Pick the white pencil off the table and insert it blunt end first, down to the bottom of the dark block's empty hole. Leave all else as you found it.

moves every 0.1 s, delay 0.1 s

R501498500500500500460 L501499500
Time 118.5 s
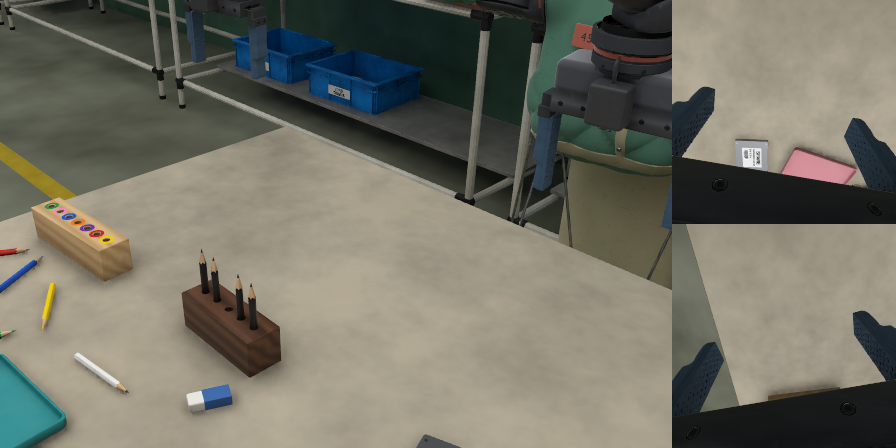C529 R462586511500600500578500438110e456549636 L563585404500600500578500438110e687546422

R500499492500502501460
R499499479500504503460 L501499501
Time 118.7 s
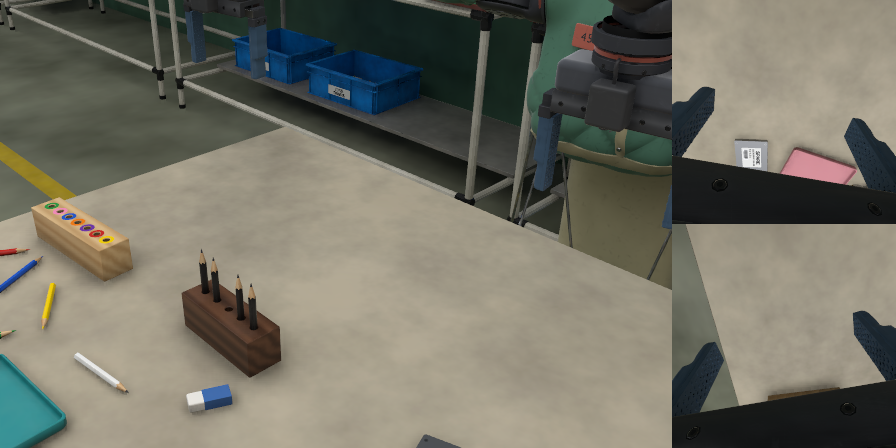C529 R462586510500600500578500437109e456549636 L563585404500600500578500438110e687546422

R498500466500507505460
R498502457500510506460 L502499500
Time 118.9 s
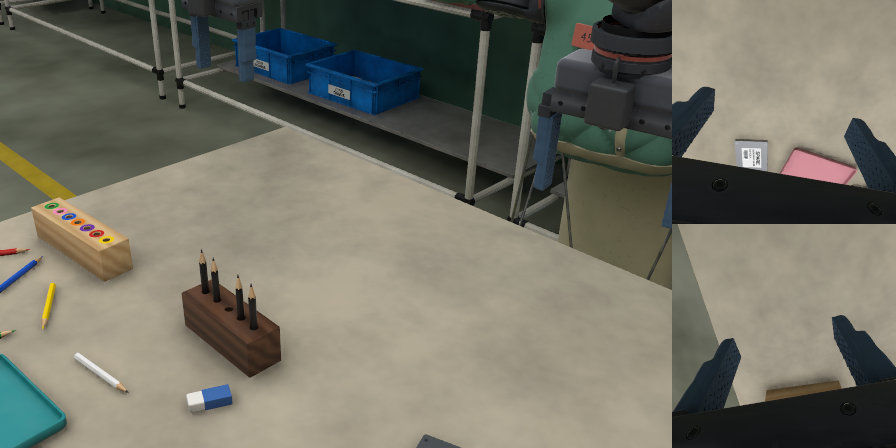C529 R461586504497600500575502434067e456548631 L563585404500600500578500438110e687546422

R497504452499511507472e505492447
R497505451499510508500e507493446
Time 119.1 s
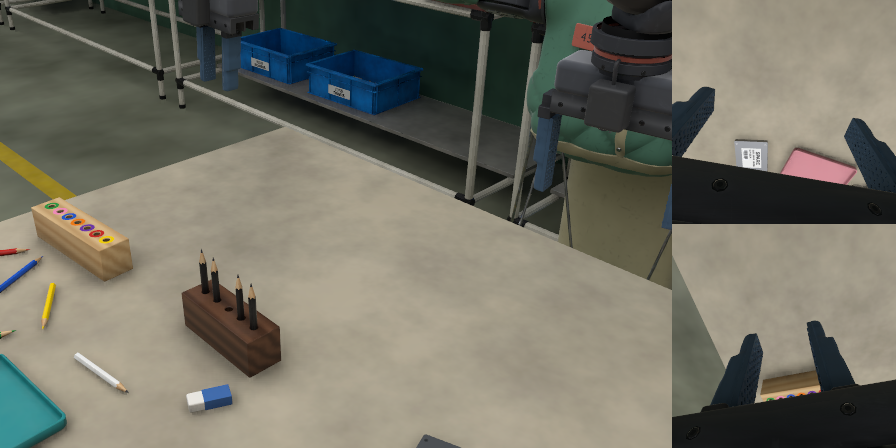C529 R460588494493600501569505428031e456547622 L563585404500600500578500438110e687546422

R497505451499510508500e509495444
R497507450498510507500 L501498501
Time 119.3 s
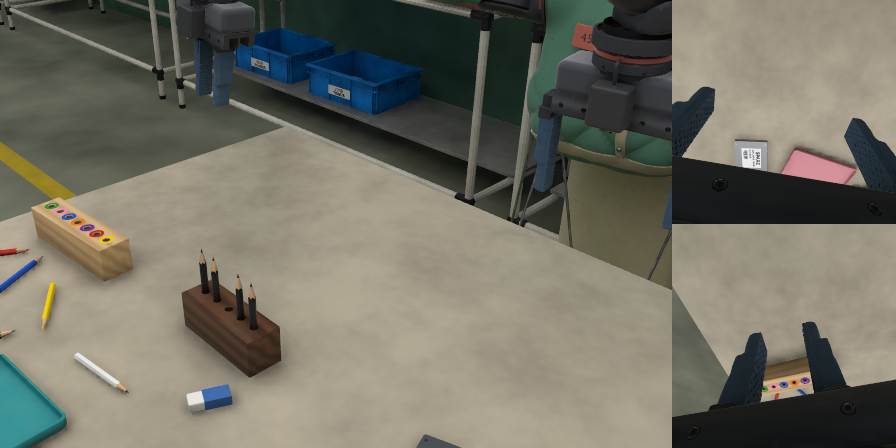C529 R459589483487599501563509423031e458544612 L563585404500600500578500437110e687546422

R497509451498510507500
R497510452498510507500
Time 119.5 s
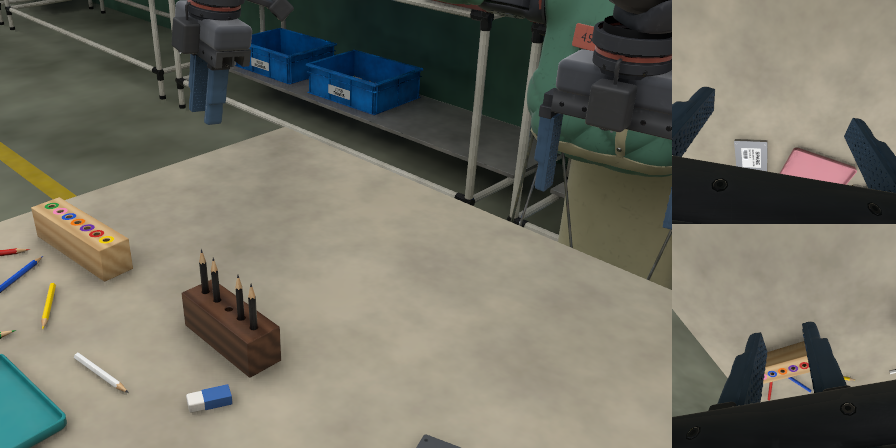C529 R458591472483599501557511418031e460543601 L563585404500600500578500438110e687546422

R497510451497510507500
R496511452497509508500
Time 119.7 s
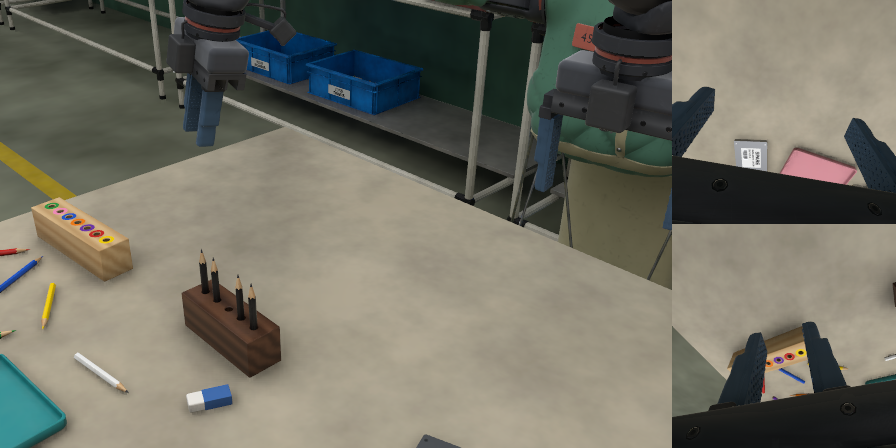C529 R458594461478598502550513414031e463543590 L563585404500600500578500438110e687546422

R496512454497509508500
R496512454496510507500e523508445
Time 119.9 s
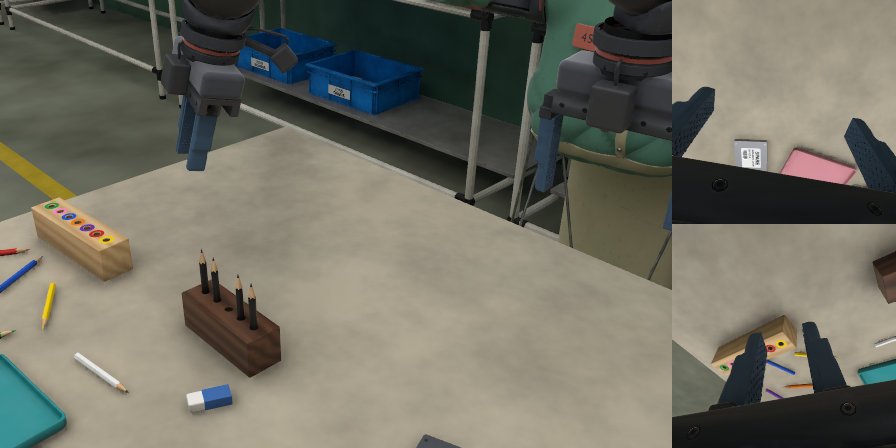C529 R457597450473596502543514411031e467544580 L563585404500600500578500438110e687546422

R496513453496510507500
R496514454496509508500
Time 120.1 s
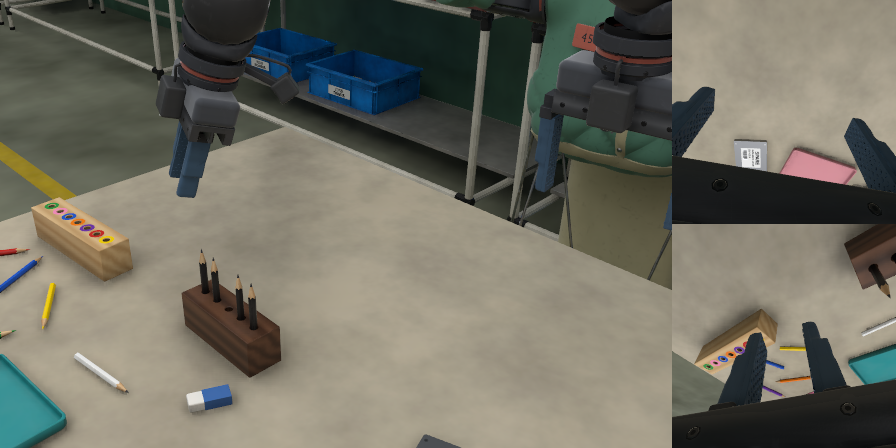C529 R456600440468595502535513407031e471544569 L563585404500600500578500438110e687546422

R496515454496510508500
R495516454495511508500
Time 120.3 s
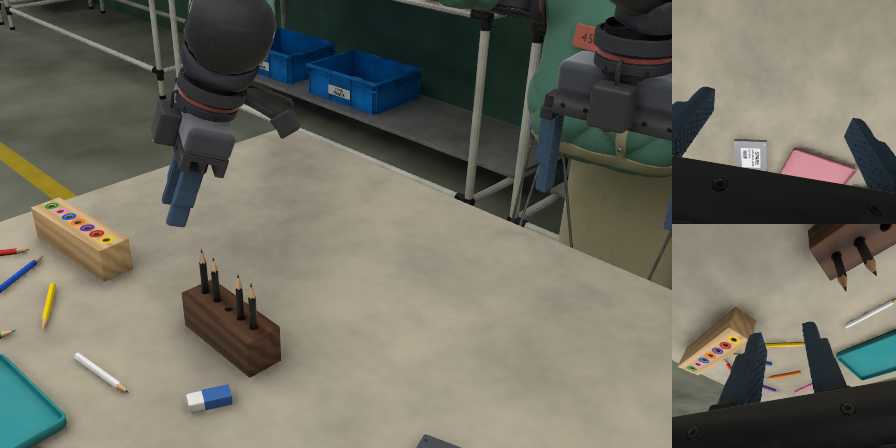C529 R455603429463593502527513405031e476546559 L563585404500600500578500438110e687546422

R495518455494511509500
R494518457494511510500
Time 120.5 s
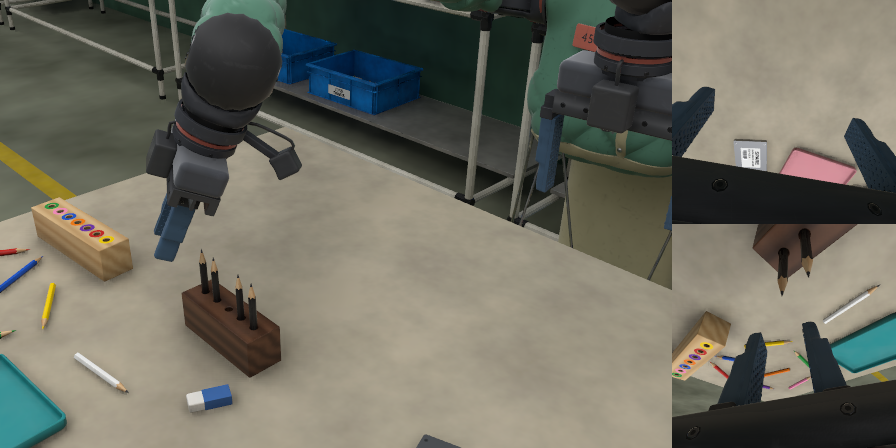C529 R454607419458591502518511402031e484549548 L563585404500600500578500438110e687546422

R494518460493512510500
R493519465492512510500
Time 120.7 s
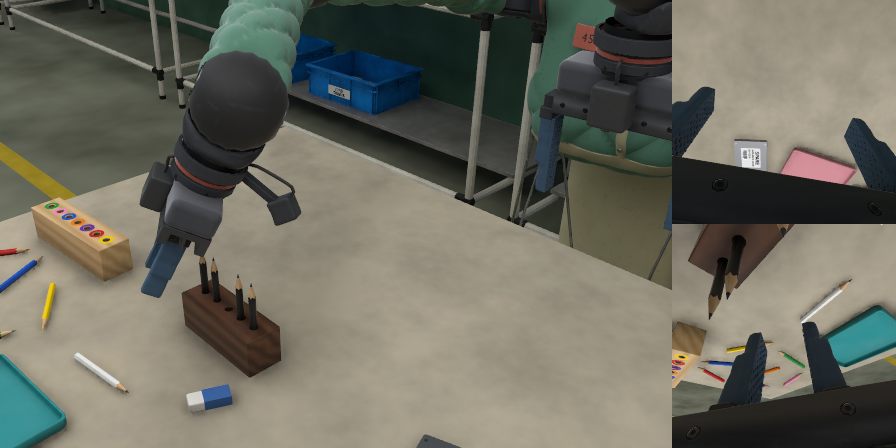C529 R453612409452588503509508401031e491553537 L563585404500600500578500438110e687546422

R493520473492511510500
R493520481493509509500
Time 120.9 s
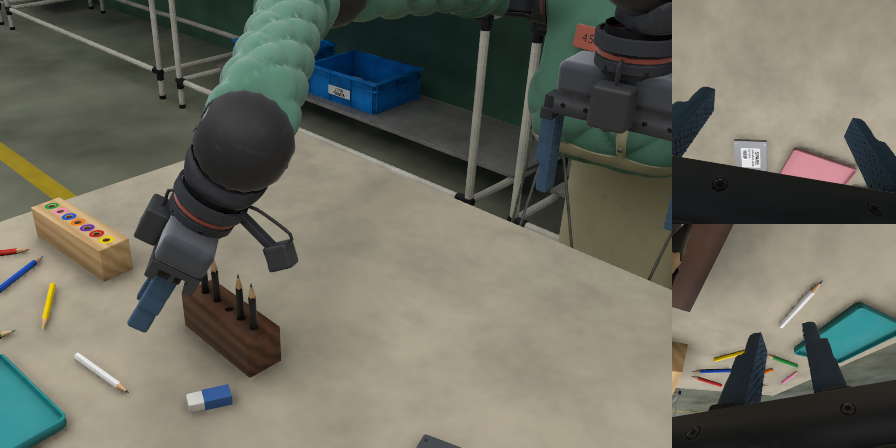C529 R452616401447585502499502400031e500558528 L563585404500600500578500438110e687546422

R494514491496506506500
hold
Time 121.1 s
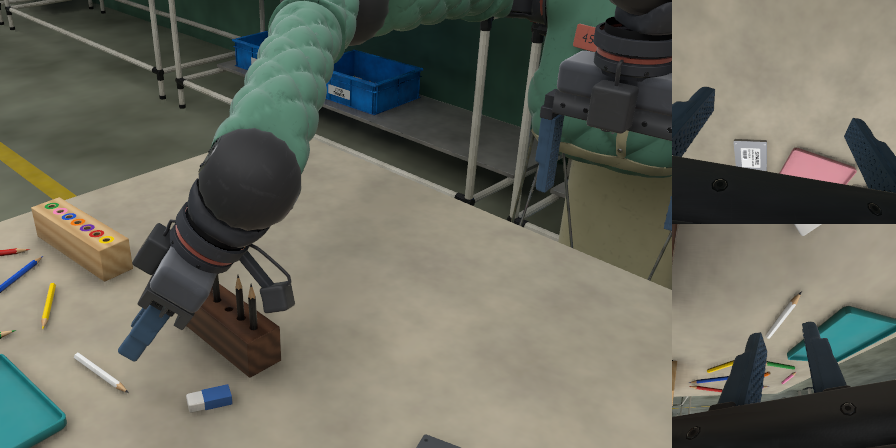C529 R450621397442582502493498400031e506563522 L563585404500600500578500438110e687546422

R499499503499500501500
R500498503
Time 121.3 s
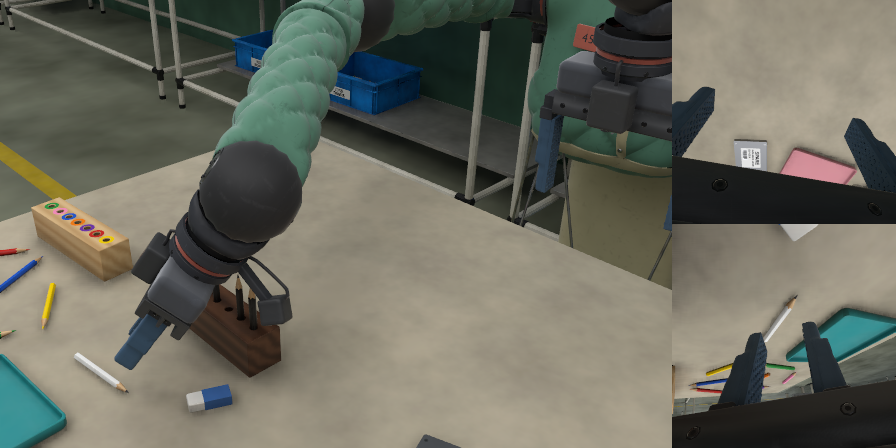C529 R450621397441581503492497400031e508565521 L563585404500600500578500438110e687546422

hold
R498503502
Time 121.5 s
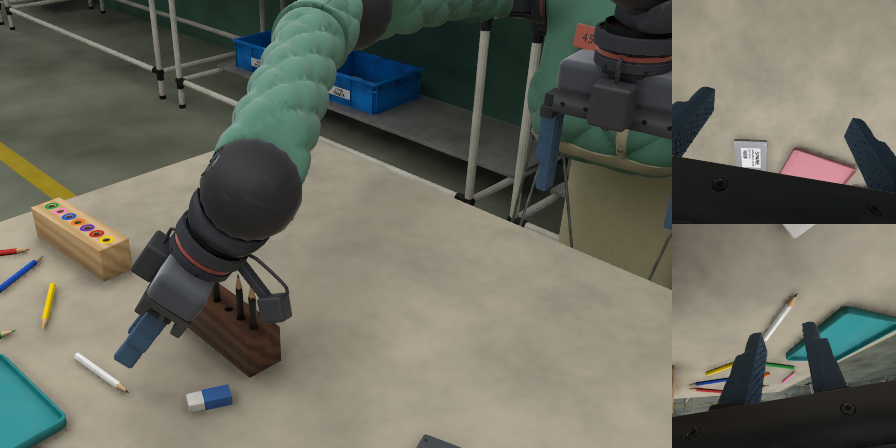C529 R450621397441581502492497400031e507564521 L563585404500600500578500438110e687546422

R493508503
R490512504
